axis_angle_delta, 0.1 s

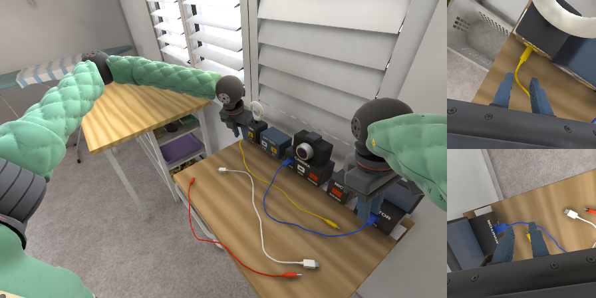R 794 36 134, 4 -20 -98, -98 -21 0, 25. L 668 490 76, 17 13 -98, 60 -80 0, 28. Camera 459 -151 575, 16 76 -64, 95 -30 -12

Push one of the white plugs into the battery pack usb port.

right position: 0.0 0.0 0.0
left position: -1.2 -1.0 -0.1; rotation: -0.01 0.00 1.00 9.8; gripper: 3.0
